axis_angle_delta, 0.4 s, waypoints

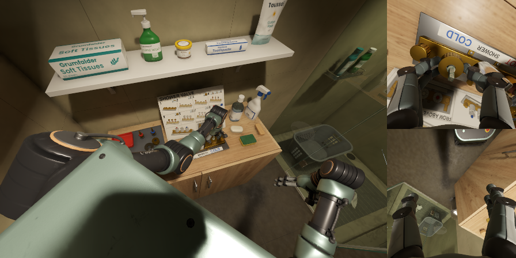R 461 -258 1013, 0 0 -100, 0 100 0, 126, tips 0 -75 146, 12 74 147, -12 74 147. L 575 179 911, 0 0 -100, -94 35 0, 39, tips 0 28 145, 12 -27 146, -12 -27 146. Base. Head 32 54. Camera 117 38 1661, 50 31 -81, 53 -85 0

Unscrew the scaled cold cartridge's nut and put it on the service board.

right position: 0.0 0.0 0.0; rotation: -0.20 -0.98 -0.05 0.1
left position: 0.0 0.0 0.1; rotation: 0.00 0.00 1.00 46.8; gripper: 2.4; thumb: 0.0 -2.1 -0.7; index: 0.0 1.7 -0.5; middle: 0.0 1.7 -0.4
base: 0.0 0.0 0.0
